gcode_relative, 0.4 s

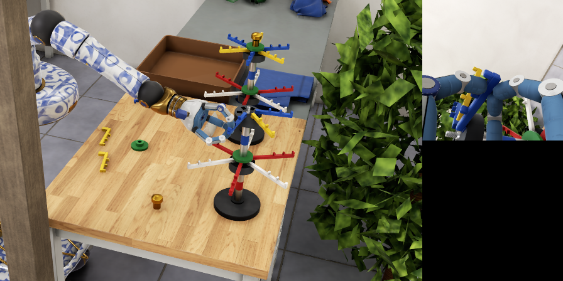R 836 -264 318, 97 -21 -11, -10 7 -99, 6, tips 0 -16 133, 6 6 131, -6 6 130. Base. Camera 1071 -1540 1132, -19 82 -55, 96 27 7

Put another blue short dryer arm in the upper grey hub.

G91 G1 X-3.4 Y-1.0 Z0.6 A0.0 B-0.3 C-1.8 S0.0
